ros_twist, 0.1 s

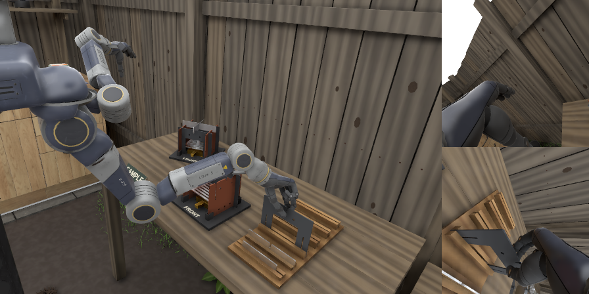R 585 -483 139, -1 -58 -81, 100 -1 0, 16, tips 15 32 125, 24 62 125, 6 62 125, -10 40 66, -22 39 60. L 521 337 449, 47 27 -84, -73 -42 -54, 96, tips 15 12 123, 21 -106 124, 4 -106 125, -13 -107 122, -28 -104 102. Base. Camera -112 -864 695, 65 63 -42, 72 -69 6

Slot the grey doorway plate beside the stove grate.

right_twist: {linear: {x: 0.001, y: -0.005, z: -0.017}, angular: {x: 0.00, y: 0.00, z: 0.00}}
right_gripper: {position: 0.006}
right_thumb: {thumb_x: 0.000, thumb_y: 0.018, thumb_z: 0.000}
right_index: {index_x: 0.000, index_y: -0.028, index_z: 0.001}
right_middle: {middle_x: 0.000, middle_y: -0.028, middle_z: 0.001}
right_ring: {ring_x: 0.000, ring_y: 0.000, ring_z: 0.000}
right_little: {little_x: 0.000, little_y: 0.000, little_z: 0.000}
left_twist: {linear: {x: 0.000, y: 0.000, z: 0.000}, angular: {x: 0.00, y: 0.00, z: 0.00}}
left_gripper: {position: 0.096}
left_thumb: {thumb_x: 0.000, thumb_y: 0.000, thumb_z: 0.000}
left_index: {index_x: 0.000, index_y: 0.000, index_z: 0.000}
left_middle: {middle_x: 0.000, middle_y: 0.000, middle_z: 0.000}
left_ring: {ring_x: 0.000, ring_y: 0.000, ring_z: 0.000}
left_little: {little_x: 0.000, little_y: 0.000, little_z: 0.000}
cmd_vel: {linear: {x: 0.000, y: 0.000}, angular: {z: 0.00}}
